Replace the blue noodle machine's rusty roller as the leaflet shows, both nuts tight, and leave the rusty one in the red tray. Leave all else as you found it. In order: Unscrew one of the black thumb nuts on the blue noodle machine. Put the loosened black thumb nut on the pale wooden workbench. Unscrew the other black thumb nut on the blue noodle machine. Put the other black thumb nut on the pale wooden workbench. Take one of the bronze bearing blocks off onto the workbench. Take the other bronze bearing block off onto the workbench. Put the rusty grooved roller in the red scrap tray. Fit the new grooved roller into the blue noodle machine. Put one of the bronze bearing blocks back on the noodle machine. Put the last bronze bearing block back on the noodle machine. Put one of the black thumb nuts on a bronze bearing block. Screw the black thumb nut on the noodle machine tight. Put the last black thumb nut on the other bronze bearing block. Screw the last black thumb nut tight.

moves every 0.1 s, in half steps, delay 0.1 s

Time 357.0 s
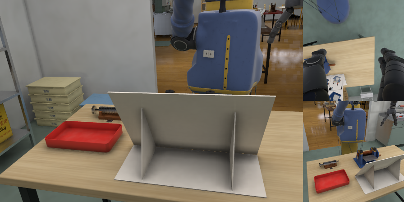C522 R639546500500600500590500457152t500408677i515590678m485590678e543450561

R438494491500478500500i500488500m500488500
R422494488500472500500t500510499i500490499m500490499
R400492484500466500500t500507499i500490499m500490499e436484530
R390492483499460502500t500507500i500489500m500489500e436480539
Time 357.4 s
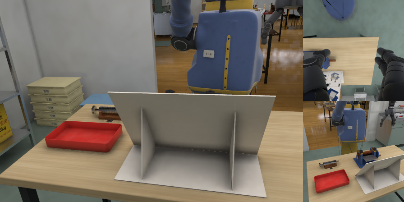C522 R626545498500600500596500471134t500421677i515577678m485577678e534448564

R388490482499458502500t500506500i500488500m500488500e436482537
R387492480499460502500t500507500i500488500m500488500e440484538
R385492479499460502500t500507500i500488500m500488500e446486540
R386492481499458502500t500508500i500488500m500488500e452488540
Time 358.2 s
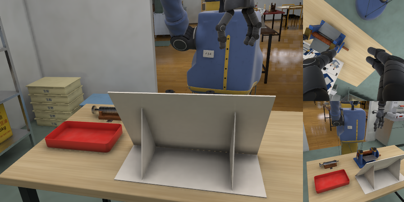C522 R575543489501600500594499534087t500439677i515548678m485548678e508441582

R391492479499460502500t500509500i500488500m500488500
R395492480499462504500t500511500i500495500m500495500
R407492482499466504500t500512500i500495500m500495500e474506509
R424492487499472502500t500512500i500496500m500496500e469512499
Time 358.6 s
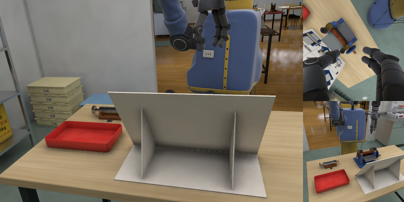C522 R549542484501600500579499561062t500451677i515535678m485535678e502439590

R445496489499480502500t500512500e475514494
R464496493499486502500t500506499i500494499m500494499e478514489
R486498498t500503500i500499500m500499500e486510490
Rt500502500e498504493
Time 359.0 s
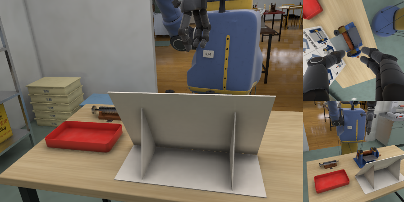C522 R536541482501600500568499573045t500464677i515532678m485532678e495442590

R504498501
R504496501499500502500
R504500499499506502500i500501500m500501500
R509512492499540502500
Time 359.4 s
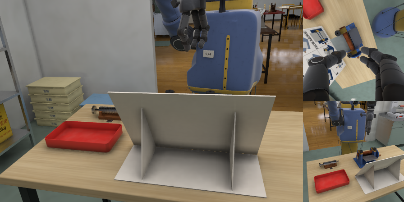C522 R535541481500600500567500574041t500467677i515531678m485531678e495442589

R515522484500576500500
R517528480500592500500
R517528478500594500500e479540452
R520528481498594499500e485538453
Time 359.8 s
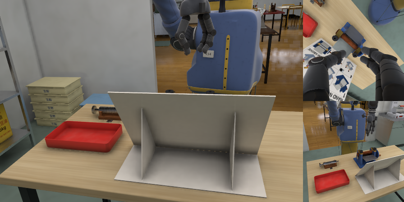C522 R537545478499600500594501535042t500467677i515531678m485531678e491448582

R520528481498594499500e483540453
R519528481500594500500e486544452
R517528480500594500500e488544452
R519528481498596499500e486544456
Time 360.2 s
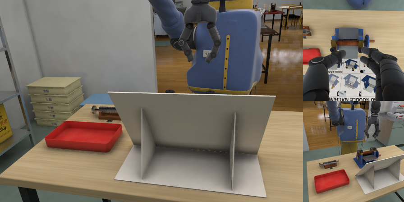C522 R540551474499600500596501472042t500467677i515531678m485531678e488456572

R519528481498596499500e488542459
R519528481498594499500e492544458
R519528481499594497500e494544458
R519528481499594497500e496544459
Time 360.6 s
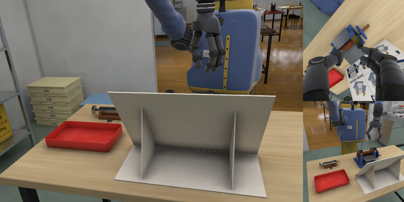C522 R544558469499600500552500414042t500467677i515531678m485531678e486465563

R517532480500592500500e509524469
R517538480500584500500e527494487
R514538488498562499500e529480501
R508536496498530499500e511490504
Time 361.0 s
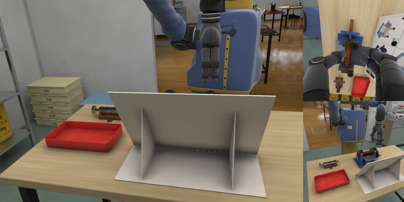C522 R547565465499600500484500401042t500467677i515531678m485531678e489469557

R502526501498508499500
hold
hold
hold
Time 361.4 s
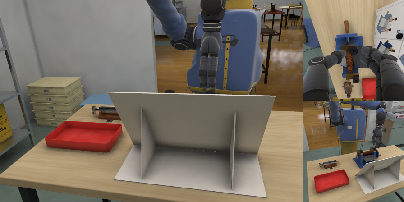C522 R548573463499600500463500407042t500467677i515531678m485531678e490468557

hold
hold
hold
R504498501
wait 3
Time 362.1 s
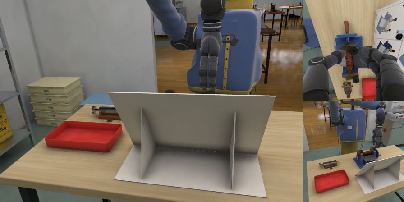C522 R548572463499600500463499407042t500467677i515531678m485531678e490468558

R503516503
R503532503501500498500
R501536503
R501528503
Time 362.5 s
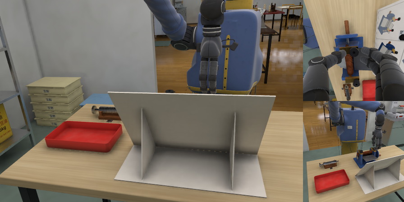C522 R548577464500600500463500407042t500467677i515531678m485531678e488470556

R504514501
R504502501
R504498501
hold
Rt500504500i500496500m500496500
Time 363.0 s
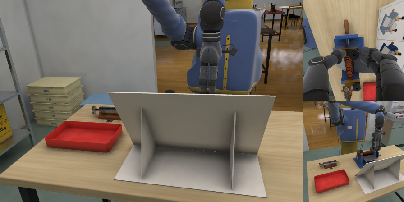C522 R548580464500600500463500407042t500467677i515531678m485531678e487473555

Rt500512500i500488500m500488500
Rt500512500
Rt500501500i500499500m500499500
Rt500506497i500496498m500496498
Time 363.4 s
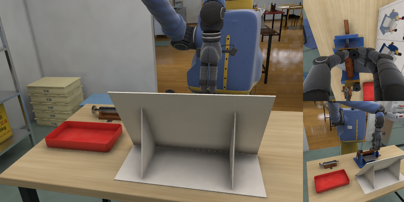C522 R548581464500600500463500407024t500476677i515523678m485523678e487473555

Rt500515494i500490496m500489496
Rt500523490i500483494m500482494
hold
R502496501500498500500t500522491i500485495m500483494
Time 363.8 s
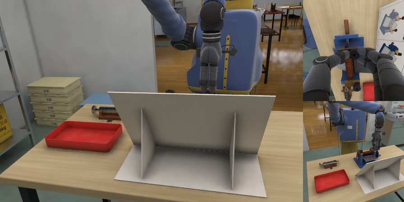C522 R548581464500600500463500407020t500478675i515519677m485521677e487473555

R502496501500488500500e508494502
R502496501499476502500
R502496501499458502500t500524489i500484494m500481493
R502496501500440500500
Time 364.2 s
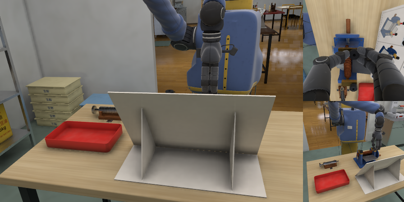C522 R548581464500600500476500403019t500478676i515519677m485521677e488471556

R500496500500424500500e518478510
R500496500499410502500t500525489
R502496501499404502500e527472513
R501494498500402500500
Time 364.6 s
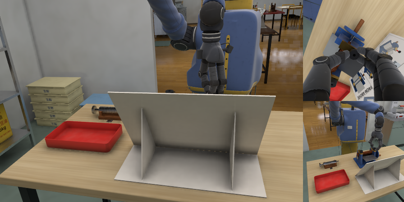C522 R548581464500600500537500407019t500478676i515519677m485521677e492466558

R503496499500400500500e532472512
R503496499499400502500
R503494499499398502500e538470512
R503494499499396502500
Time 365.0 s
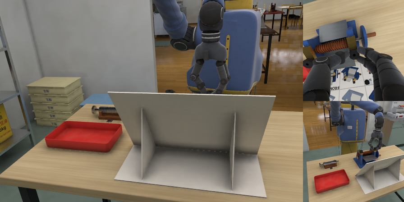C522 R547581464500600500587500450019t500478676i515519677m485521677e499460562

R503494499499398502500e542472513
R505494497500398500500
R505494497500396500500e544476514
R504494499497396501500
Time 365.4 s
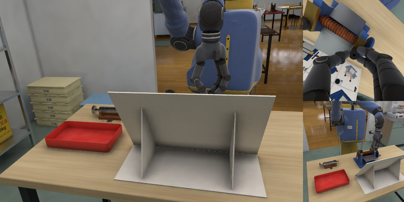C522 R547581463500600501593499537019t500478676i515519677m485521677e507453565

R506494500497392501500e550476514
R506494500499392502500
R506494500499392502500
R506494500500392500500e553482510
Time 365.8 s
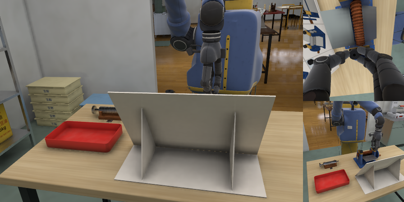C522 R548581463500600500536500593019t500479676i515519677m485521677e519447568

R506494502500394500500
R506494502497400501500
R506494502498404499500e520496502
R506494502500406500500e499502497
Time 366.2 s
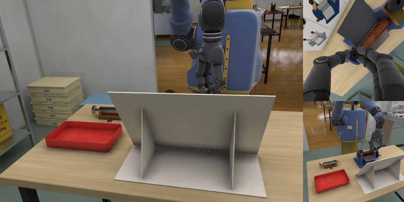C522 R548581463500600500459500591019t500479676i515519677m485521677e531443571

R505494504500406500500e495502496
R505494504500408500500e497502497
R505494504499408502500e497502497
R503494503498406499500e495502496
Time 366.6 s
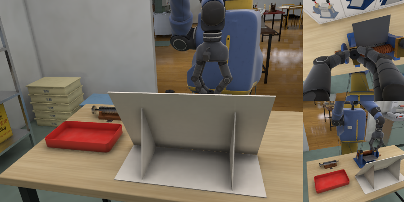C522 R548581463500600500409500541019t500479676i515519677m485521677e531443571

R503494503500406500500e495502496
R503494503499406502500e495504496
R501494503500406500500e495504496
R501494503500410500500e497504495
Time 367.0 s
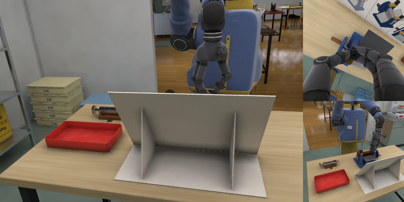C522 R548581464500600500402500479019t500479676i515520677m485521677e531443572

R502494501500440500500
R502494501500478500500e495504494
hold
hold
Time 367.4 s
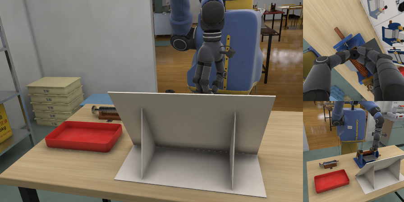C522 R548581464500600500421500438019t500479676i515520677m485521678e531443572

R503494499500504500500t500520491i500485494m500483494e490506493
R503494499500508500500t500509497i500494498m500493498e478510491
R503494499500522500500t500499500i500501500m500501500e456518486
R503496499500544500500t500498500i500502500m500502500e437526480
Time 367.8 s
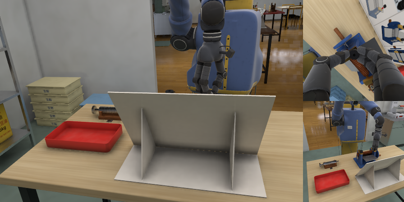C522 R548580464500600500418500442020t500478676i515520677m485522678e528443571

R502496501500572500500t500498500i500503500m500503500
R504498501500596500500t500497500i500504500m500503500
R504498499500604500500t500495500i500506500m500504500
R503498499501606498500t500495500i500506501m500503500
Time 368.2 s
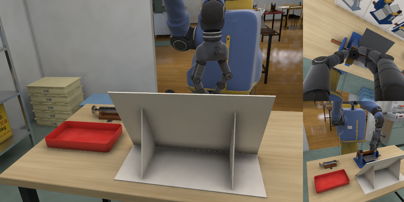C522 R548580463500600499400500498028t500474676i515524677m485525678e516448568

R502498501501598498500m500502500
R502500501500586500500e476522482
R502498501502586501500m500501500
R504498501502596501500e475526480
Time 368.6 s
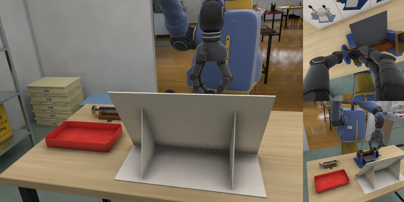C522 R548580463500600499424501565036t500470676i515528678m485528678e506454565

R500500500500602500500
R500498500500602500500
R502498501500602500500e469534478
R502498501500602500500
